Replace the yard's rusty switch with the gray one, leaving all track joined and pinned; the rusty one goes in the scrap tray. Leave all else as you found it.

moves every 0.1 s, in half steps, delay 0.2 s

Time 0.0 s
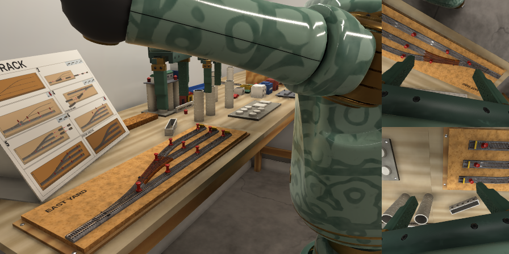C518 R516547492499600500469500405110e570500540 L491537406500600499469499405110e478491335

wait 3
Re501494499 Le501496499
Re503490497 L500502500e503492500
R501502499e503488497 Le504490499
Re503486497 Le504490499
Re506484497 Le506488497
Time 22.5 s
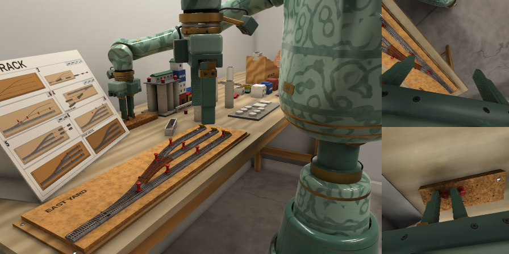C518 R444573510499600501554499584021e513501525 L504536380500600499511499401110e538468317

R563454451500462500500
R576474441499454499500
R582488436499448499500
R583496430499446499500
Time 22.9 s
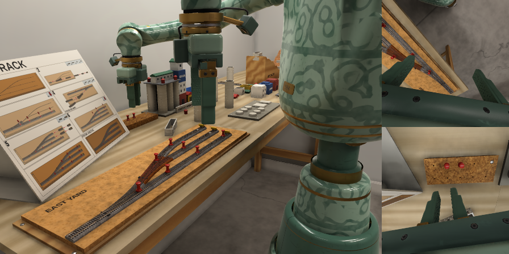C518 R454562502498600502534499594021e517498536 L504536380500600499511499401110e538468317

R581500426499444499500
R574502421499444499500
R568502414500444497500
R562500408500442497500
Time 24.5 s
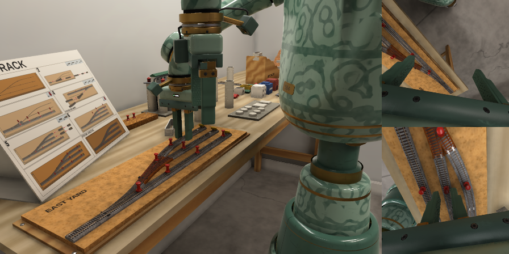C518 R493569439499600500416500554021e508502509 L504536380500600499511499401110e538468317

R500500500
R500506500
R500518500501500501500
R499524501
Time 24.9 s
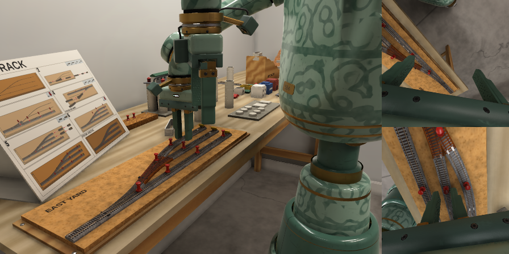C518 R493569439499600499416500554021e508503510 L504536380500600499511499401110e538468317

R500522500
R501514501
R500506500
R500502500500500500479
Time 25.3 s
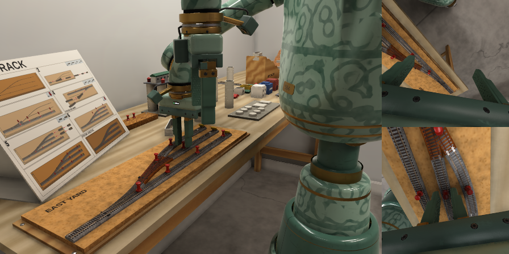C518 R493574439499600500416499554021e509505508 L504536380500600499511499401110e538468317

hold
hold
hold
R501492501
R503482500
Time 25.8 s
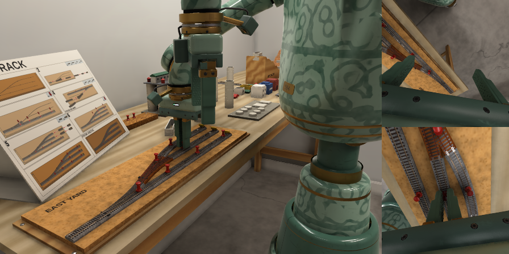C518 R493575439499600500416499554009e509505508 L504536380500600499511499401110e538468317

R501462501
R501442501500502500500
R492436518500512500500
R478442544500526500500
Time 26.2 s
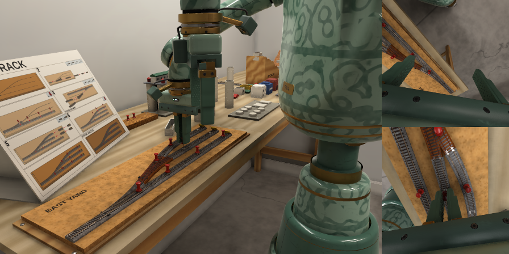C518 R493570439499600500416499554009e509504509 L504536380500600499511499401110e538468317

R464456568500540500500
R455474584500550500500
R452486590501556499500
R450494594501558499500
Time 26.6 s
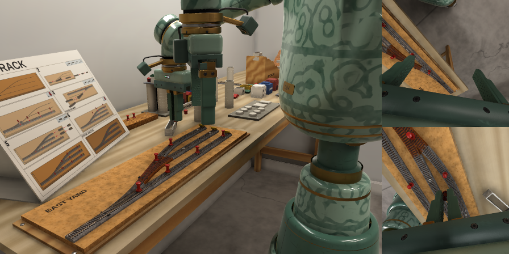C518 R487559450498600500431499572009e508497518 L504536380500600499511499401110e539468317

R448500594501558501500
R448500594501558501500
R450500594500558500500
R450500594500558500500
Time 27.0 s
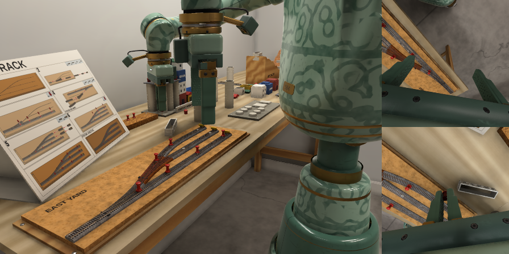C518 R476557471499600500470499595009e513495532 L504536380500600499511499401110e539468317

R449500595501558501500
R449502592501556501500
R454508586500554500500
R458514579500550500500
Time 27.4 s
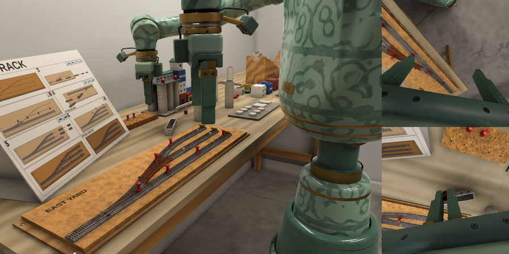C518 R465558493499600500514500599009e518494540 L504536380500600499511499401110e539468317

R464524568501542501500
R472538553503532500500
R481544533503520500500
R491544517501510501500
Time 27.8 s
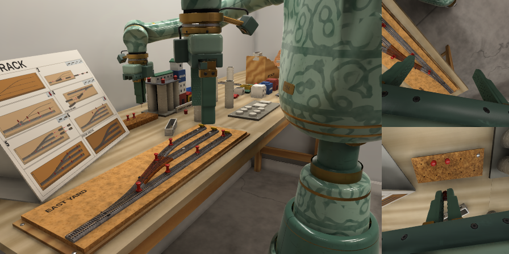C518 R456562509499600501548500588009e520495542 L504536380500600499511499401110e539468317

R498532504
R500512500
R501502499
hold
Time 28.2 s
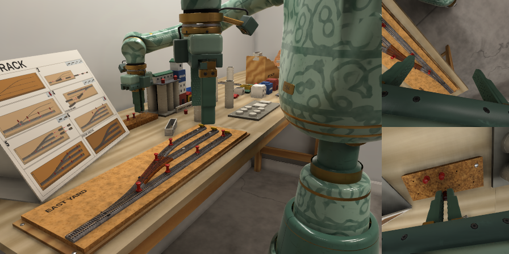C518 R454570513499600501554499584009e520499539 L504536380500600499511499401110e538468317

hold
R500500500
R501506499
R501508499
R500510500
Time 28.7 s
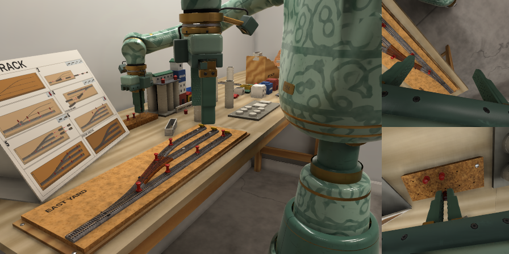C518 R454571513499600501554499584009e520499539 L504536380500600499511499401110e538468317

R500510500
R501508499
R501508499
R501510499
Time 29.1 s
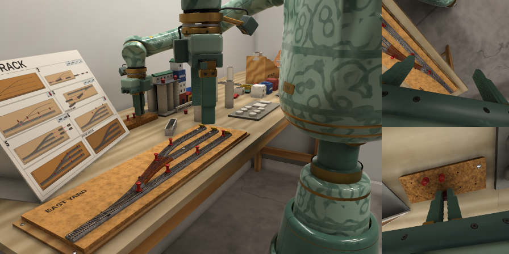C518 R454573513499600501554499584009e520500538 L504536380500600499511499401110e538468317

R501510499
R501510501
R501508501
hold
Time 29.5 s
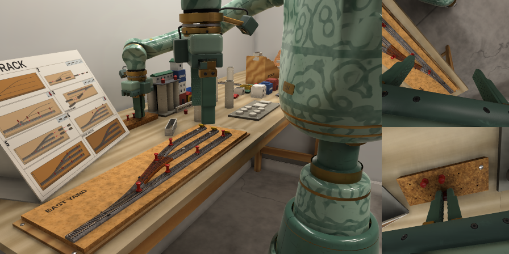C518 R454575513499600501554499584009e520501538 L504536380500600499511499401110e538468317

hold
R501500499500500500512
hold
hold
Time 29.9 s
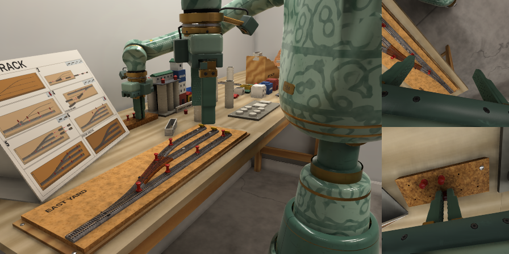C518 R454576513499600501554499584014e520502537 L504536380500600499511499401110e538468317

hold
R501484499
R503458497500498500500
R508442482500486500500
R521440454500466500500
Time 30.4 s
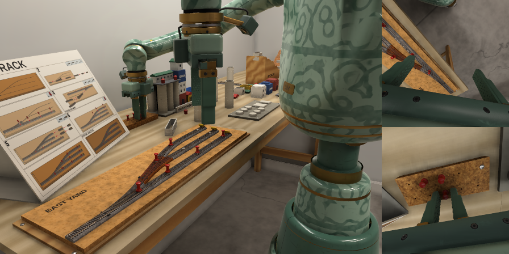C518 R454575512499600501554499584021e520501538 L504536380500600499511499401110e538468317

R533454432500450500500
R539474418500440500500
R541488411499434499500
R543494407499430499500
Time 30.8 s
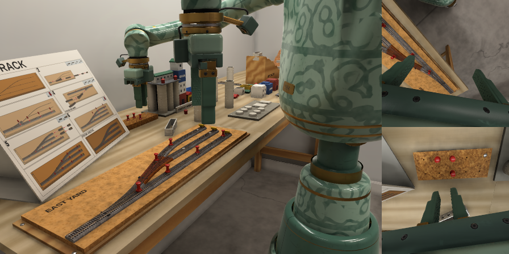C518 R458563503498600501533499594021e520496541 L504536380500600499511499401110e538468317

R544498406500430500500
R544500406500430500500e479508462
R544498406499430499500
R543498407499432499500
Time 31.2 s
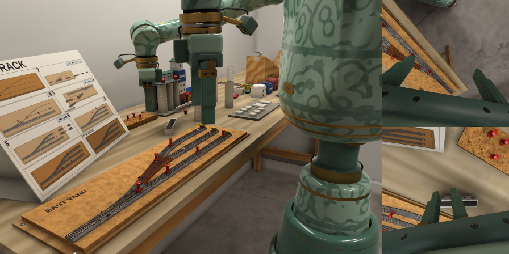C518 R467562483498600501481499598021e516495536 L504536380500600499511499401110e538468317

R542502410500432500500
R541504414500436500500
R538508420499442499500
R533516429499448499500
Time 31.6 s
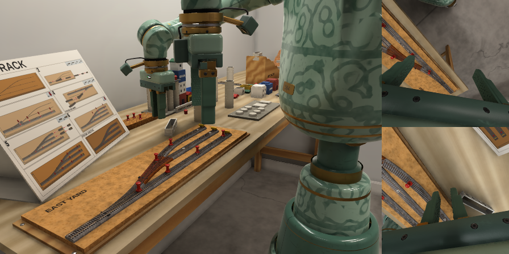C518 R476562462498600501433498574021e510496526 L504536380500600499511499401110e538468317

R525524447499460499500
R516530470500478500500
R509526486499490501500
R503512497
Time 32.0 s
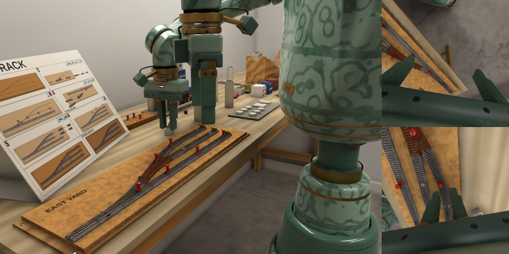C518 R483565447499600501410499543021e507497514 L504536380500600499511499401110e538468317

R500502500
hold
hold
R500512500
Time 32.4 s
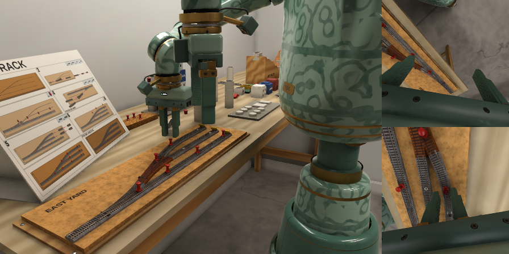C518 R484569445499600500408499539021e507499512 L504536380500600499511499401110e538468317

R500524500
R501524501
R500518500
R500510500
